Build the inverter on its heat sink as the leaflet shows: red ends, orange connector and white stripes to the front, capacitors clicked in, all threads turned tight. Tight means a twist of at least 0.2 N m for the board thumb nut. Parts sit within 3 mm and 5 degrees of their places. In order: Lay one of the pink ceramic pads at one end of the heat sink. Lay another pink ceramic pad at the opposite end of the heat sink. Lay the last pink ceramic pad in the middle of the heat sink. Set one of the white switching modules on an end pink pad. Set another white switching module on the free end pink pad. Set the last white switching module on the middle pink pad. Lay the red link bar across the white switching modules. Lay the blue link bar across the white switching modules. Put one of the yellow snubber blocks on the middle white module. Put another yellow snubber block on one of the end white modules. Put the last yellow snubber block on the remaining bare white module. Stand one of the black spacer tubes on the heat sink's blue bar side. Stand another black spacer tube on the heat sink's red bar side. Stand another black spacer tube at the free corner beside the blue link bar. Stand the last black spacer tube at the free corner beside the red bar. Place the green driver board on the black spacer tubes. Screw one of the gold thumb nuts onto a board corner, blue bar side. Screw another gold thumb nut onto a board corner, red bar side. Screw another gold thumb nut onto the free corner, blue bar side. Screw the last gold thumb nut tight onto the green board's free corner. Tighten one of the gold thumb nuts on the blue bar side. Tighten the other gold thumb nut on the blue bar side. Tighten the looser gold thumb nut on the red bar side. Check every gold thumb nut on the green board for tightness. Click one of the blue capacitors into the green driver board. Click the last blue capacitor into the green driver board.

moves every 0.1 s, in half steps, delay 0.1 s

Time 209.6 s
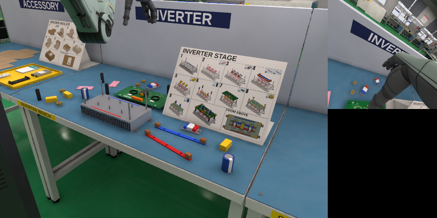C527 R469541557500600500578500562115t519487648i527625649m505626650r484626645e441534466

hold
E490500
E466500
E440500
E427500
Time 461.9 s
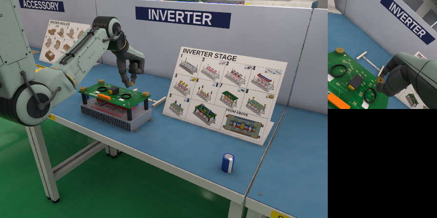C527 R465587477502600504547495588009t520535649i522573650m508554576r487551567e418560373

B485500500
hold
hold
hold
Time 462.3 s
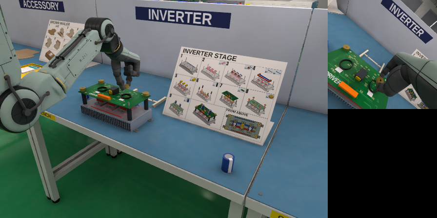C527 R463588474502600504547496588009t520535649i522573650m508554576r487551567e416560370

hold
hold
hold
hold
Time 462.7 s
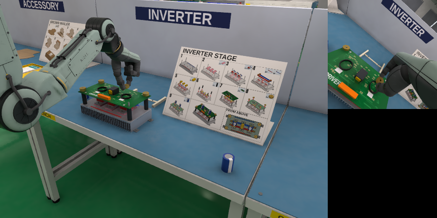C527 R463588474502600504547496588009t520535649i522573650m508554576r487551567e416560370

hold
R506500475500502500500t503512497
R512498446500506500500
R516496426500508500500
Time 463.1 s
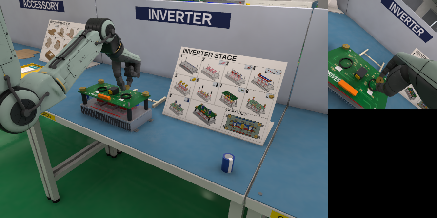C527 R464588469502600504549496587009t521535649i522573650m508554576r487551567e414560366

R518496421500510500500
R515504433500508500500
R511510453500506500500
R507508477
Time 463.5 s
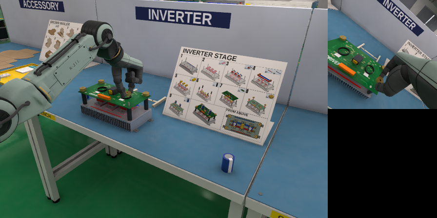C527 R468588455502600504554495584009t521535649i522573650m508554576r487551567e408559357

R501502493
R500500500497500499500
hold
hold
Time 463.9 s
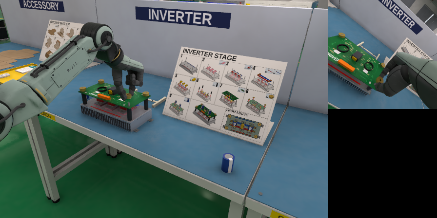C527 R468589454502600503554496584009t522535649i522573650m508554576r487551567e408559356

hold
Rt500512497
R500500500497500499500
R503500501496500497500
hold
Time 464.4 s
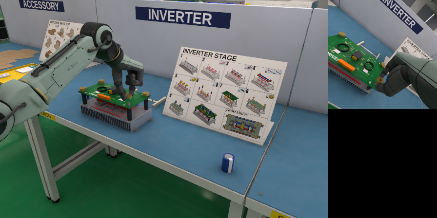C527 R468589454503600502554497584009t521535649i522573650m508554576r487551567e408559357

R500504500
R500508500
R500510500
R500510500
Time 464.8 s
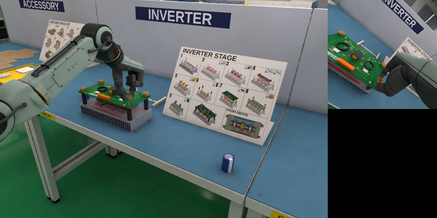C527 R468590454504600502554497584009t521535649i522573650m508554576r487551567e408559357

R500510500
R500510500
R500510500
R500510500
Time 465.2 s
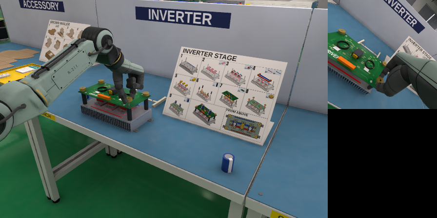C527 R468593454504600502554497584009t521535649i522573650m508554576r487551567e408559356

R500510500
R500510500
R500510500
R500508500
